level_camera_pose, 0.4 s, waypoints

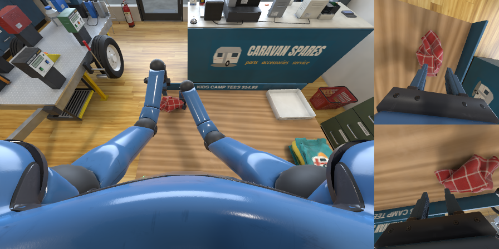R -1 698 567, 0 93 37, -100 0 0, 40. L -147 637 597, 0 98 21, 0 -21 98, 44. Base. Head 0 62. Camera 823, 0 88 47, 100 0 0
R500674392500593537400500500040 L463659399500598521500479598044 B500500500 E500500

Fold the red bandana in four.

R500688392500593536400500500040 L463673400500598520500480598044
